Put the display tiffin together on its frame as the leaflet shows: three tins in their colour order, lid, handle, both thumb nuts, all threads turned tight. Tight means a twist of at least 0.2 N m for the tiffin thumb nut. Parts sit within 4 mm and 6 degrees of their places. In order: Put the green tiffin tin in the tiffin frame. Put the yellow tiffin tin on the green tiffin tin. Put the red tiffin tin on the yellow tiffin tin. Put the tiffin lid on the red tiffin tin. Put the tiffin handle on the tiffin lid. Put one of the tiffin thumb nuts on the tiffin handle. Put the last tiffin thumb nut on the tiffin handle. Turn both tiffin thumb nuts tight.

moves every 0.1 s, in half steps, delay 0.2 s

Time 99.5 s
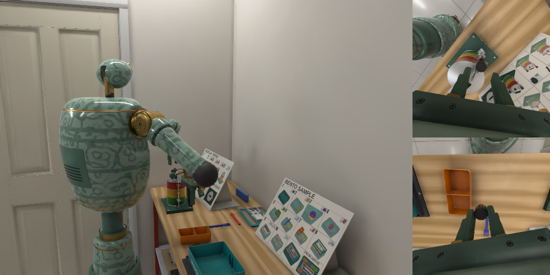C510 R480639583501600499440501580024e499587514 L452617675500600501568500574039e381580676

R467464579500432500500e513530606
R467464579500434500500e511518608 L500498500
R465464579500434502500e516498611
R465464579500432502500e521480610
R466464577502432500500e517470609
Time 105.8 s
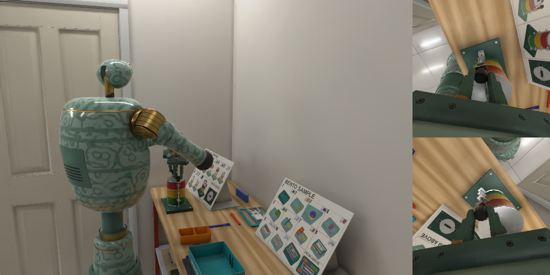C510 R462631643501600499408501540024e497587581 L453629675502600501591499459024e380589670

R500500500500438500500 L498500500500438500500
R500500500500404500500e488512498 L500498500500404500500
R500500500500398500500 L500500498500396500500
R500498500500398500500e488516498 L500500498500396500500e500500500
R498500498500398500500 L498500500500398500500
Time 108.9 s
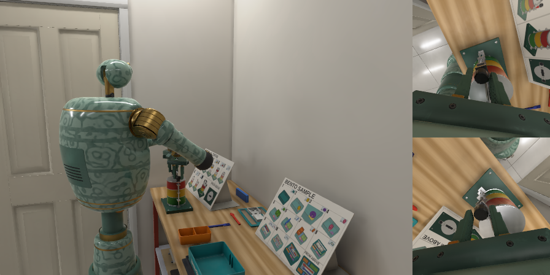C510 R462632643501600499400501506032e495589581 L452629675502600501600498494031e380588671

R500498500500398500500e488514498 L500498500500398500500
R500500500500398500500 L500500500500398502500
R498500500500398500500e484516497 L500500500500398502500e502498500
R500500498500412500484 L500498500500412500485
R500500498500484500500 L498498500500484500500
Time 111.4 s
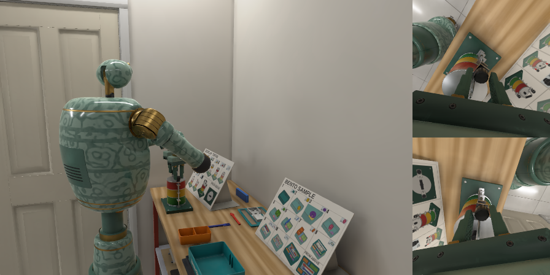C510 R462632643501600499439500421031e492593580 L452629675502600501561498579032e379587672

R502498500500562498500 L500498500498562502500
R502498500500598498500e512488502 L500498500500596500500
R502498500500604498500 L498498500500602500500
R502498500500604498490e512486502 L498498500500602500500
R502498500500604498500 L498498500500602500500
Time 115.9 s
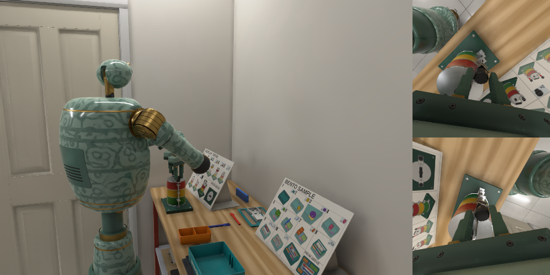C510 R462632643501600499455499411028e491594580 L452629675501600500545499589031e380587672

R502500500500598498500 L500500500500596500500
R502500500500604498500e512488502 L498500500500602500500
R502500500500606500500 L498500500500604500500
R502500500500606500500e510488502 L498500500500604500500e499508492
R502500500500604498500 L498500500500602500500
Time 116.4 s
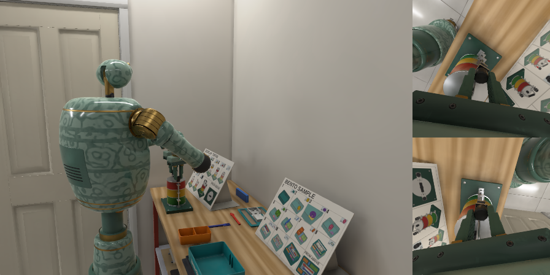C510 R462632643501600499411500454025e494590581 L452629675501600500589499545024e380588671

R500500500500604498500e510486502 L498500500498602500500
R500500500500604498500 L498500500498602500500
R500500500500596498500e510488502 L498500500500596500500
R500500500500558498500 L498500500500560500500
R500500500500520500500
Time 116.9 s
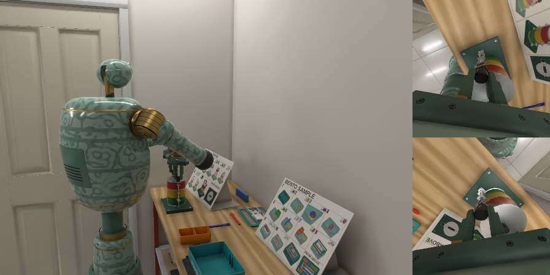C510 R462632643501600499412501548025e497587581 L453629675501600500588499452024e380589670

hold
L498500500500500500500
hold
R500500500500492500510 L498500500500492500510
R500500500500456500507 L498500500500456500507
R498500500500418500500e490512498 L498500500500418500500
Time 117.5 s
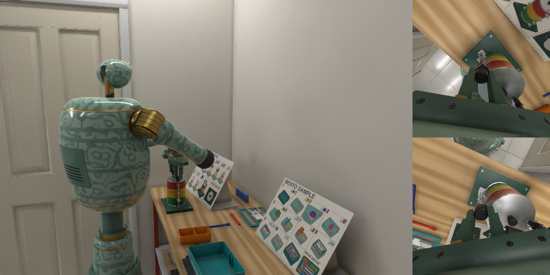C510 R462632643501600499422501563025e497587581 L453629675501600500578499437024e380589670

R498498500500402500500 L500498500500400500500
R500498498500398500500e488516498 L500498498500396500500e500502500
R500500498500396500500 L500498498500398500500
R498500500500398500500 L500500498500398500500
R500498500500398500500e488512498 L500498500500398500500
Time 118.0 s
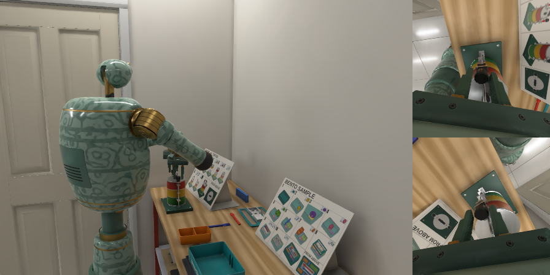C510 R462632643501600499401501487032e495590580 L452630675501600500599499514031e380588671

R500500500500398500500 L498500500500398500500
R498500500500398500500 L498500500500398500500e500500500
R500500500500412500484 L500498500500412500485
R500500498500484500500e496506497 L500498500500484500500
R502500500500562498500 L500500500500562500500
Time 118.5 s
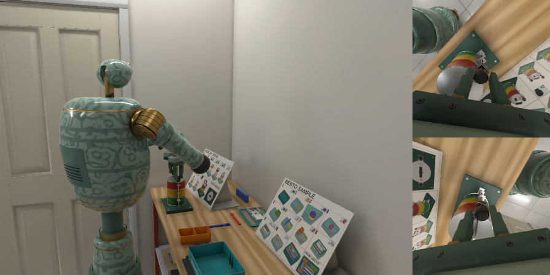C510 R462632643501600499455499411031e492593580 L452629675502600500546499589031e380588672

R502500500500598498500e512488502 L498500500500596500500
R502500500500604498500 L498500500500602500500
R502500500500604498500e512486502 L498500500500604500500
R502500500500604498500 L498500500500602500500
R502500500500604498500e509488504 L498500500500602500500
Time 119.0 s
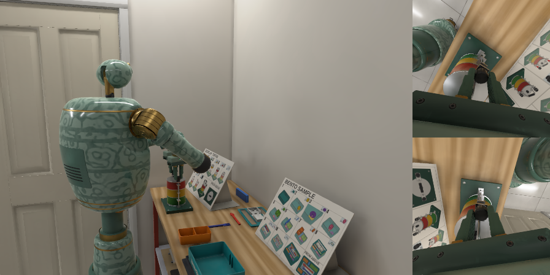C510 R462632643500600499411500454024e494590580 L453629675502600500589498545025e380588671

R500500500500604498500 L498500500500602500500
R500500500498604498500e508486503 L498500500500602500500e501506492
R500498500498590498510 L498500500500590500510
R500500500500516498507 L498500500500516500507
R500500500500438500500e494512497 L500500500500438500500
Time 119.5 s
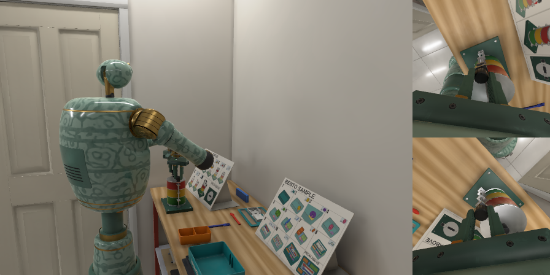C510 R462632643501600499412501548024e497587581 L453629675502600500588499453029e380589670

R500500500500404500500 L500498500500404500500
R500498500500398500500 L500498498500398500500
R500498500500396500500e489514496 L500498498500396500500e500500500
R500500498500396500500 L498500500500398500500
R498500498500398500500 L498500500500398500500
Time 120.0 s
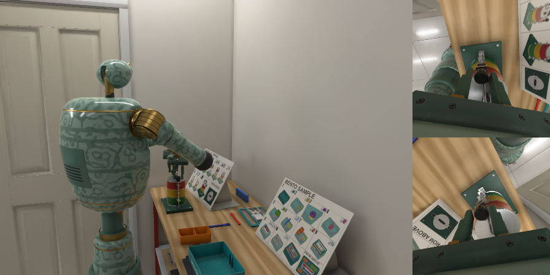C510 R462632643501600499401501487031e495590581 L453629675502600500599498513032e380588671

R498500500500398500500e486514497 L500498500500398500500
R500500500500398500500 L500498500500398502500
R500500500500412500485 L498500500500412502484e502500498
R500500498500484500500 L498500498500484500500
R500498498500562498500e506494501 L500500498500562500500
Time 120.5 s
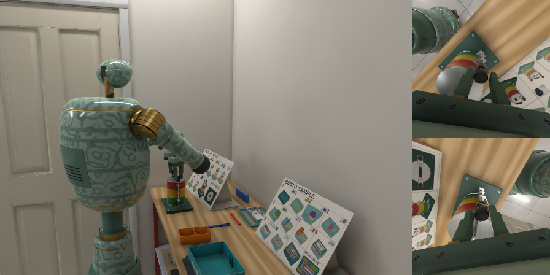C510 R462632643501600499447500415031e492593580 L452629675502600500553499585032e380587672

R502498500500598498500 L500500500500596500500
R502498500500606498500e512486502 L500500498500604500500
R502498500500604498500 L500500498500604500500
R502498500500604498500e512486502 L500500498498602500500
R500498500500604498500 L498498498498602500500
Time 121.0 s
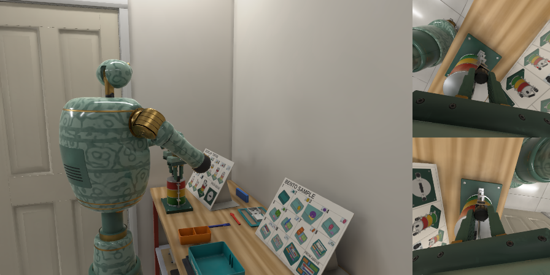C510 R462632643501600499411500454025e494590580 L452630675501600501589498545024e380588671

R500498500500604498500e509486504 L498498498500604500500
R500498500500604498500 L498498498500602500500
R500498500500596498500e509488504 L498498498498594500500
R500498500500558498500 L498498498498560500500
R500498500500522498500
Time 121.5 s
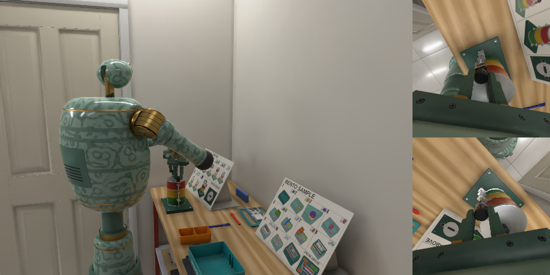C510 R462632643501600499412501548025e497587581 L453630675501600501588499452024e380589670

hold
hold
R500498500500456500510 L498498498500456500510e498504498
R500498500500412500507 L498500498500412500507
R500498500500396500500e488512498 L498500498500396500500
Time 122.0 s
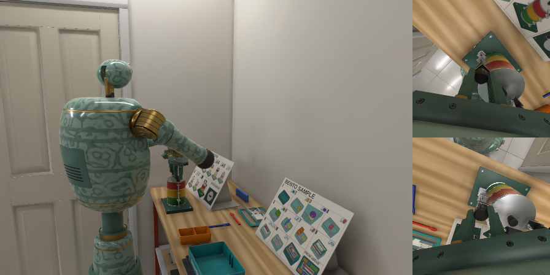C510 R462632643501600499420501560025e497587581 L453630675501600501580499440024e380589670

R498500498500396500500 L498500498500396500500
R498500498500398500500 L498500498500396500500
R500500500500398498500e488516498 L498498500500396500500e500500502
R500500500500398500500 L500498502500398500500
R500500500500398500500 L500498500500398500500
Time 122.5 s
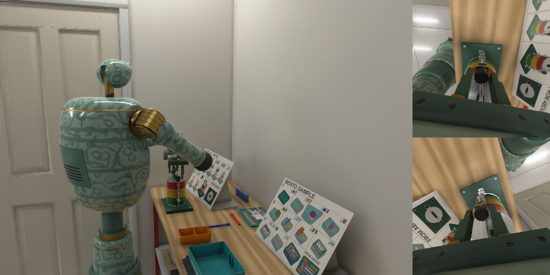C510 R462632643501600499405501467032e494590580 L452630675502600500594498533031e380588671

R500500500500398500500e486516497 L500498500500398500500
R498498500500412500484 L498500500500414500484
R498500498500486500500 L498500500500486500500
R500500500500562500500e508492499 L500498500500562500500e503504494
R502500500500598498500 L500498498500596500500
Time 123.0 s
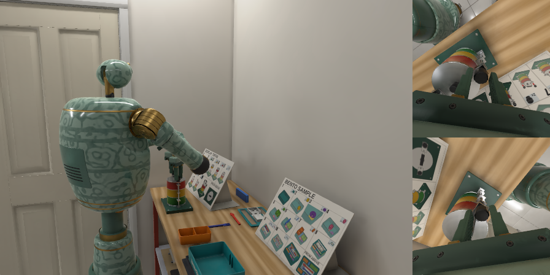C510 R462632643501600499461499408032e492593580 L452630675502600500539499592031e379588672

R502500500500606498500e510488502 L500500498500602500500
R502500500500604498500 L500500498500602500500
R502498500500604498500e510488502 L500500498500602500500
R502498500500604498500 L498500498500602500500
R500498500500604498500 L498500498500602500500
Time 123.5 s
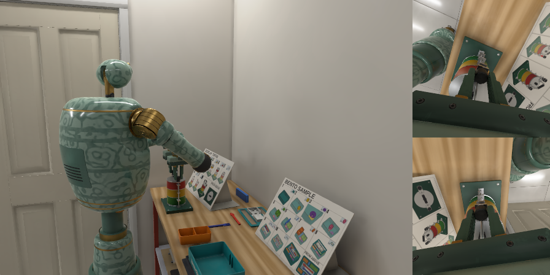C510 R462632643501600499404500473024e495590580 L452629675502600500596498527024e380588671

R500498500500604498500e509488504 L498500498500602500500e501506494
R500498500500588498510 L498500498500588500510
R500498500500516498507 L498500498500516500507
R500500500500438500500e494508499 L498500500500438500500
R500500500500404500500 L500500500500404500500
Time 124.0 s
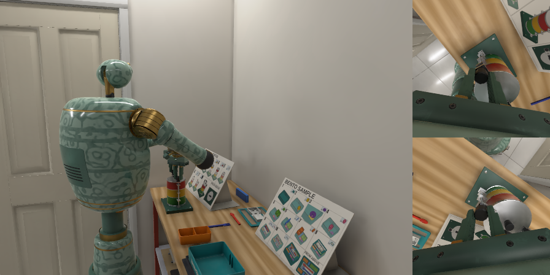C510 R462632643501600500416501554033e497587581 L453630675502600500584499446033e380589670

R500500500500398500500e488514498 L500500500500398500500
R500500500500396500500 L500498500500396500500e500500500
R500500498500396500500 L498498500500396500500
R500498498500398500500 L498500498500398500500
R498498500500398500500e486514497 L500500500500398502500
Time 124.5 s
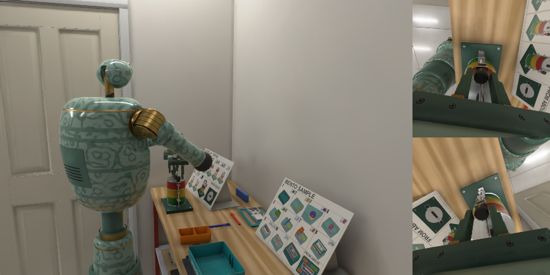C510 R462632643501600499403500477031e495590580 L453630675502600500597498523031e380588671

R498500500500398500500 L500498500500398502500
R500500500500412500485 L500498498500412500485e500500500
R500500498500484498500 L498500500500484500500
R502500500502562498500e506496501 L498500500500562500500
R502500500500598498500 L498500500500598500500
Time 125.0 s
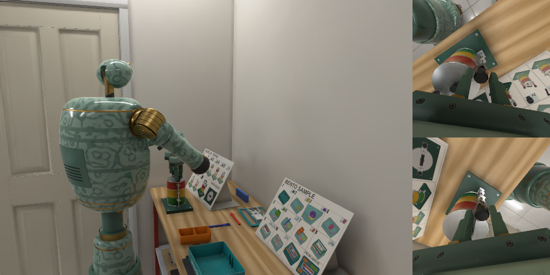C510 R462632643501600499462499408025e492593580 L452630675502600500538499592024e380588671

R502500500500604498500e510488502 L498500500500604500500
R502500500500604498500 L498500500500604500490
R502500500500604498500e510488502 L498500500500604500500
R500500500500606498500 L498500500500604500500
R500500500500606498500e510488502 L498500500498604500500
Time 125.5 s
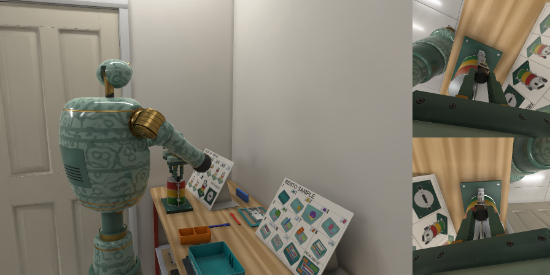C510 R462632643501600499404501472025e495590581 L453630675502600501596498527024e380588671

R500500500500604498500 L498500500498604500500
R500498500500596498500 L498500500500596500500e501506492
R500498500500560498500 L498500500500560500500
L498500500500522500500
hold
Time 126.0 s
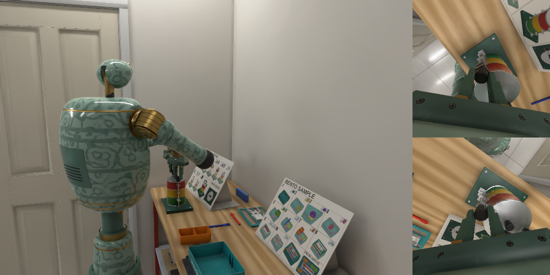C510 R462632643501600499420501560025e497586581 L453630675502600500580499441024e380589670

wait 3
R500498502
hold
hold
R500498502500458500510e494508501 L498500500500456500510
R500498502500414500507 L498500500500412500507
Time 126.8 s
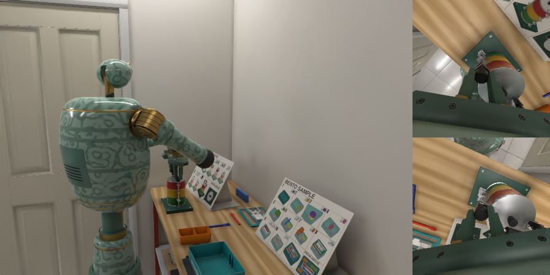C510 R462632643501600499422501562025e497586581 L453630675502600500578499437024e380589670

R500500500500398500500 L498500500500400500500
R500500500500398500500e488516498 L500498500500398500500
R498500498500398500500 L500498498500398500500
R498500498500398500500 L500498498500398500500e502500500
R500498500500398500500 L500498500500398500500
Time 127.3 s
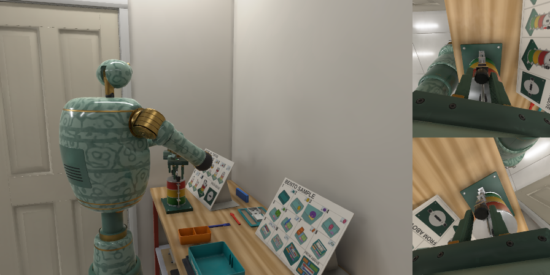C510 R462632643501600499403500477032e495590581 L452630675502600500597498523031e380588671

R500498500500398500500e486514497 L500500500500398500500
R498500500500398500500 L500500500500398502500
R498500500502412500485 L498500498500412502485
R500500498500484500500e498504498 L498500498500484500500
R504500501500562498500 L500500500500562500500
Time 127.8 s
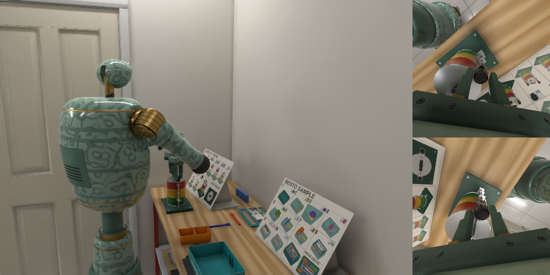C510 R461632643500600499461499408025e492593580 L452630675501600500539499592024e380587672

R504500501500598498500e512488502 L498500500500598500500e501508494
R504500501500604498500 L498498500500604500500
R502500498500606498500e512486502 L498498500500604500500
R502500498498606498500 L498498500500604500500
R502500498498604498500e509486504 L498498500500602500500
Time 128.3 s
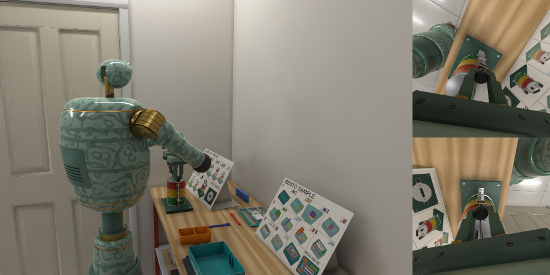C510 R461632643501600499407500463025e494590580 L453630675502600500593498536024e380589671

R500500498500604498500 L498498500500602500500
R500500498500604498500e509488504 L498498500500604500500
R498498498498590500510 L498498500500590500510
R498500498498516500507 L498498500500516500507
R498500500500438500500e492510499 L498500500500438500500e501500496
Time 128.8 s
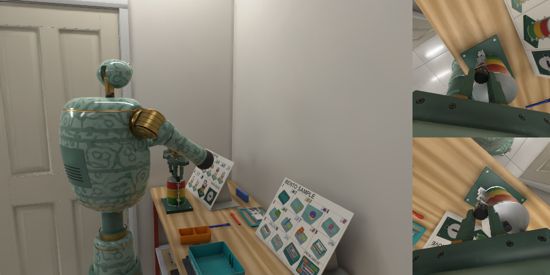C510 R462632643501600499416501554027e497587581 L453630675502600501585499447032e380589670

R500498500500402500500 L500500498500404500500
R500498500500396500500 L500500498500398500500
R500500500500398500500e489516496 L500498500500398500500
R500500500500398500500 L500498500500398500500
R498500498500398500500 L498498500500398500500e500500500
